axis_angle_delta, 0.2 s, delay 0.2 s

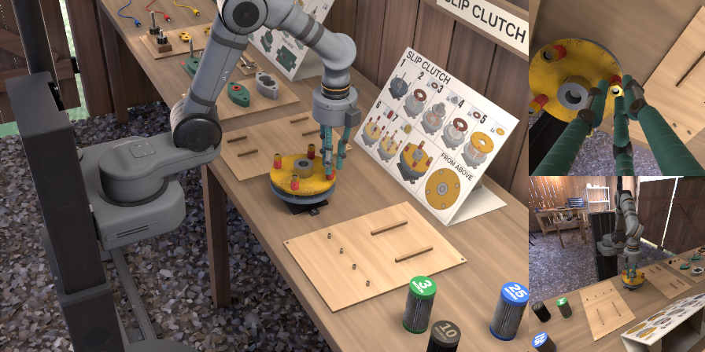R 524 -70 119, 1 -1 -100, 95 -30 1, 24. Base. Camera -142 -1132 1027, 33 72 -60, 91 -42 -1

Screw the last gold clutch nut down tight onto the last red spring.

position: 0.0 0.1 0.0; rotation: 0.00 0.00 1.00 51.6
base: 0.0 0.0 0.0
